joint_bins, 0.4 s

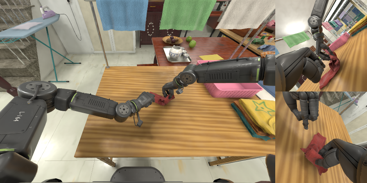R joints 115 43 -136 104 99 -35 4, 508 -181 836, -14 -17 -97, 65 73 -23, 6, tips 13 28 105, 18 47 106, 4 46 106, -10 40 102, -23 42 92. L joints 80 29 -114 118 153 44 -73, 462 -87 855, 42 -51 -75, -48 58 -66, 0, tips 17 -37 68, 15 -41 105, 5 -37 62, -9 -34 56, -19 -32 50. Torso joints 637. Base. Head 0 48. Camera 133 -1 1305, 67 0 -75, 0 -100 0

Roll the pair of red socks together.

106 101 158 92 136 69 118 0 128 128 128 128 128 128 128 128 128 128 128 128 128 127 128 129 132 128 129 128 124 130 0 128 128 128 128 128 128 128 128 128 128 128 128 128 128 128 128 128 128 128 128 128
